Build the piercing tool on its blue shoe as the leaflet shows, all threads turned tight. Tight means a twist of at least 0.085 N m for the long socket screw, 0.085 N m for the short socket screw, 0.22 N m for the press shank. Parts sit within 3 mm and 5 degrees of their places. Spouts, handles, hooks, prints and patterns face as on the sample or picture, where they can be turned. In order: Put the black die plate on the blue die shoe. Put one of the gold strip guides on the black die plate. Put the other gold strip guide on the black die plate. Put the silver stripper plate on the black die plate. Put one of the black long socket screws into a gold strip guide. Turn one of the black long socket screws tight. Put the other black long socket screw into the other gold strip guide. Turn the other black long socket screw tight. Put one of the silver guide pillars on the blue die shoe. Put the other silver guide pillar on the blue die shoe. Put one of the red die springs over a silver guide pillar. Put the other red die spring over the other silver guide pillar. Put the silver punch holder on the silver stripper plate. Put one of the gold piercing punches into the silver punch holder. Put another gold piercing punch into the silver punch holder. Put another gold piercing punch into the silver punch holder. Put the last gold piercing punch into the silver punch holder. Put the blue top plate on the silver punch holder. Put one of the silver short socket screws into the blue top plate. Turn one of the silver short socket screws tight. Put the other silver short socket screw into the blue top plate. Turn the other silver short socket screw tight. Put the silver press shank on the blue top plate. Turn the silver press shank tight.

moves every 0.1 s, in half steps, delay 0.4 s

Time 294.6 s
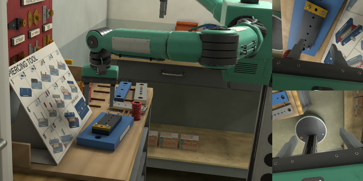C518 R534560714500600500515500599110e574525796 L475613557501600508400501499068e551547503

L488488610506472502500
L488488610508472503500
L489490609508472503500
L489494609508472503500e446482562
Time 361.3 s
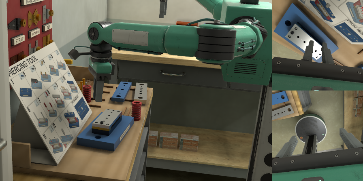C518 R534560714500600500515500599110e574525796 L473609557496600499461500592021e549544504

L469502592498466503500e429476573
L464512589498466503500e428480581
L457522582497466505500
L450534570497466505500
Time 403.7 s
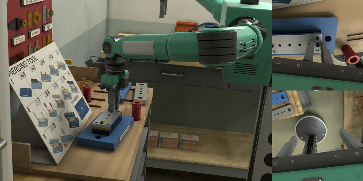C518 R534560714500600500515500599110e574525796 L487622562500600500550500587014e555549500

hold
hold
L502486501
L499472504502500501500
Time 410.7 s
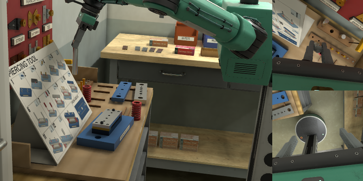C518 R534560715500600500515500599110e574525796 L450578605464593488470500595019e524521536

L546496396500474500500e554526438
L544498397500474500500e557526442
L539502396498476499500e557532444
L536506397498476499500e555540448
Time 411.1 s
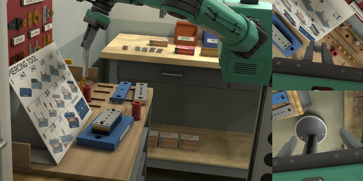C518 R534560715500600500515500599110e574525796 L461576584467593482451500587019e537523520

L535512395500476500500e557540452
L531518393500476500500
L528524398500476500500
L524532400498474499500
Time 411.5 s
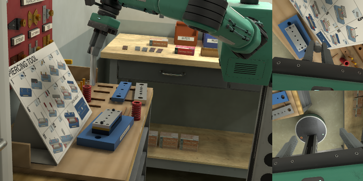C518 R534560714500600500515500599110e574525796 L469576561471593476436500577019e550530507

L520544407498474499500
L516558419500474500500
L512566443500476500500
L509568465500480500500
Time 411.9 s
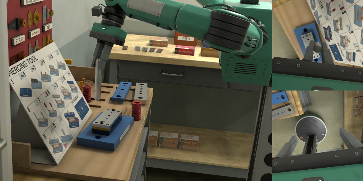C518 R534560714500600500515500599110e574525796 L475583538477593471423500563019e562541498

L506552485499486502500
L502532497
L503510502500498500500
L503498502
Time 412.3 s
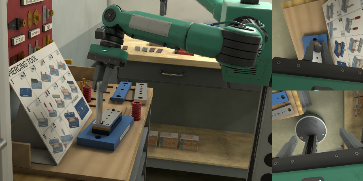C518 R534560714500600500515500599110e574525796 L477597524482593468413500549019e568549495

hold
hold
hold
hold
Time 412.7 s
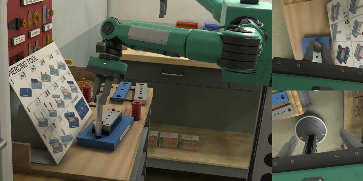C518 R534560714500600500515500599110e574525796 L478602524483593467411500546019e568550495

L504494505
hold
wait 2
L502496504
L502500504
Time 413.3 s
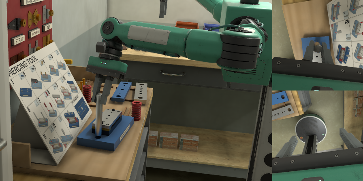C518 R534560714500600500515500599110e574525796 L478602524483593467411500546019e567550495

L503504502498500499500
L503504502
L502504504
L503506502
L503506502
L503504502
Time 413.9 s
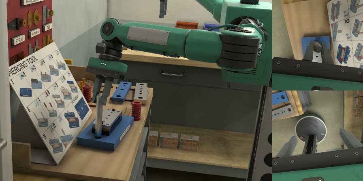C518 R534560714500600500515500599110e574525796 L478604524484593466411501546019e567550495

L503504502
hold
hold
L502496501500500500500
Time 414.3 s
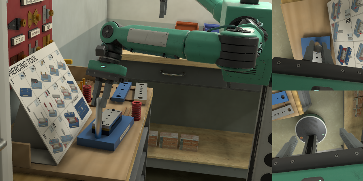C518 R534560714500600500515500599110e574525796 L478605524483593466411501546019e567550495

hold
hold
L503496502
hold
hold
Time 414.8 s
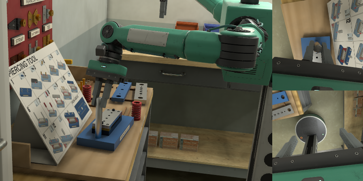C518 R534560714500600500515500599110e574525796 L477605524484593466411501546019e567550495

L503498502500500500510
L503498502500500500508
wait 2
L503502502507500497500
L503508502516500494500
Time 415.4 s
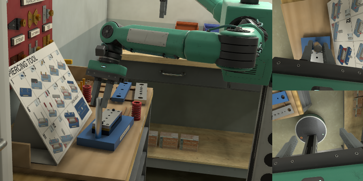C518 R534560714500600500515500599110e574525796 L478605524484593466411501546027e567550495

L503512502522500489500
L504514505529500486500
L504516508533500484500
L505516506533500484500
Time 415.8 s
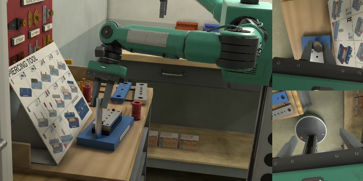C518 R534560714500600500515500599110e574525796 L478606524486595471411500546027e567550495

L504524505525500488500
L502536501
L503536499501500498491
L502522501500500500500
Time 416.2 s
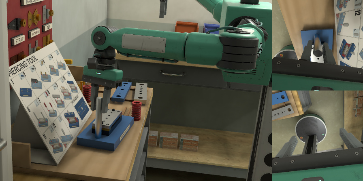C518 R534560714500600500515500599110e574525796 L478610525498600494411501546027e567551495

L502512501500500500488
L502516501
L502524501500500500490
L502530501
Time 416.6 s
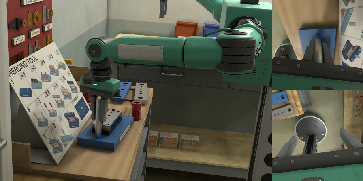C518 R534560714500600500515500599110e574525796 L478617525500600500411501546020e566551496

L503538499
L503546499
L501554498
L503556499
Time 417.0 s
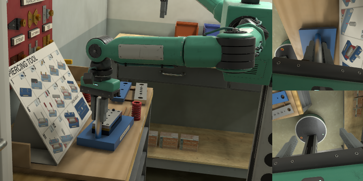C518 R535560715500600500515500599110e574525796 L478617526500600498411501546019e565551496

L503556499
L503556499
L503556499
L503558499
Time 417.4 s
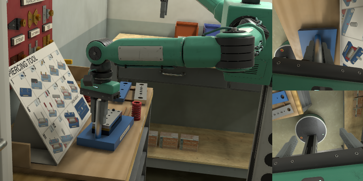C518 R535560715500600500515500599110e574525796 L478620526500600498411501546019e564551496

L503562499
hold
hold
hold
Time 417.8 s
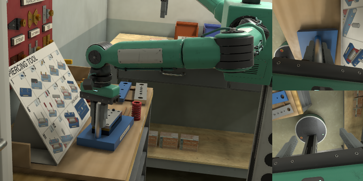C518 R535560715500600500515500599110e574525796 L478622526500600498411501546020e564552496

L501550498
L501552498
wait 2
L501558498
L501562498
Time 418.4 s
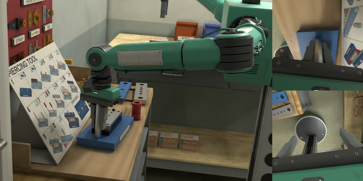C518 R535560715500600500515500599110e574525796 L478623526500600498411501546019e564552496

hold
hold
hold
L501548498
L501540498
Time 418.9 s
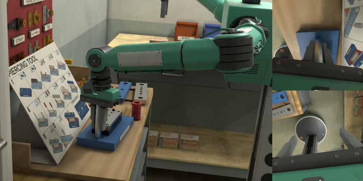C518 R535560715500600500515500599110e574525796 L478624526500600498411501546019e563552496

L501528498
L501514498
L501506498
L501500498502498501513
hold
L502498501502500501500
